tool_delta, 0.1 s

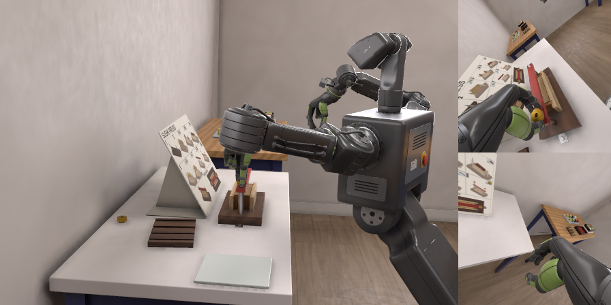R 336 294 1897, -2 100 -2, -63 0 78, 22, tips 15 28 124, 24 65 126, 7 65 125, -10 40 66, -22 39 60. L 47 394 1476, -1 100 2, 3 2 -100, 22, tips 16 -27 125, 24 -65 125, 5 -64 125, -10 -43 56, -22 -41 51. Base. Camera 528, 0 21 98, 100 -2 0

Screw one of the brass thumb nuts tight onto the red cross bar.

R500500500500500500499t500500500i500500500m500500500r500500500l500500500 L500494501500500500503t500502500i500497500m500497500r500500500l500500501 B500500500
